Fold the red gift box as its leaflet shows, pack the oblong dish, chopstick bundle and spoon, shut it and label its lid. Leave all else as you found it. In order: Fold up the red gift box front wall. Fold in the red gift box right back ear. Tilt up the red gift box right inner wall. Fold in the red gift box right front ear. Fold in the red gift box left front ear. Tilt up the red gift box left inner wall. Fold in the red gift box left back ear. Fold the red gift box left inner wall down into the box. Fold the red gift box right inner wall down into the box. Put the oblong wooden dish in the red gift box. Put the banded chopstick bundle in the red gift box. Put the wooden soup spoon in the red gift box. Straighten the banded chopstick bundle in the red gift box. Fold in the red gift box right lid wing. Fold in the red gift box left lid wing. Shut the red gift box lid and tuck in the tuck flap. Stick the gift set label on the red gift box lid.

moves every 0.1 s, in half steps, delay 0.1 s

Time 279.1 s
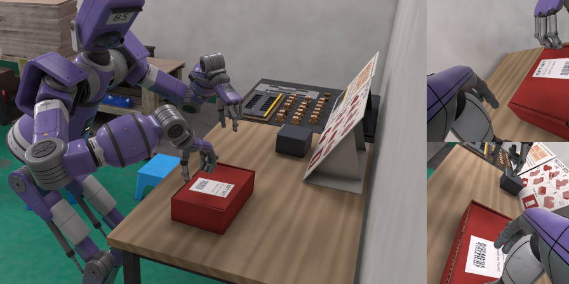C525 R493651522504600504565494576053t515513624i521581625m504581625r487581622e410621475 L518641585511598482449521583034t515487624i515420626m507456574r490460566e483650665

R461472424506526494500
R459474428504526493500
R459476435504526493500
R465478444504522493500
R480488465502514497500
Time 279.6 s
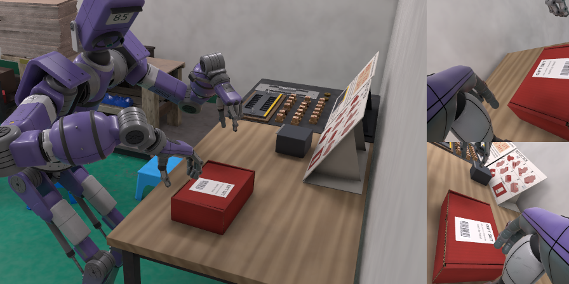C525 R484644503512599508579486559052t515513624i521581625m504580625r487581622e387612472 L518641585511598482448521583034t515487624i515420626m507456574r490460566e483650665

hold
hold
hold
hold
hold
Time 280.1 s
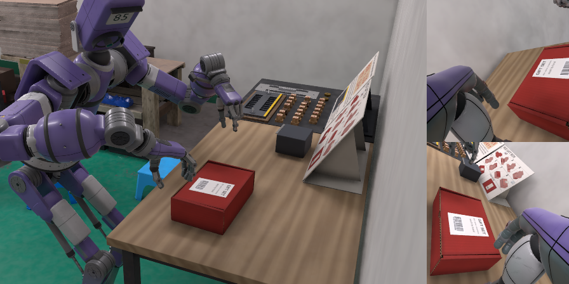C525 R480642497515599509584483552052t515513624i521581625m504580625r487581622e382609473 L518641585511598482448521583034t515487624i515420626m507456574r490460566e483650665

hold
hold
hold
hold
hold
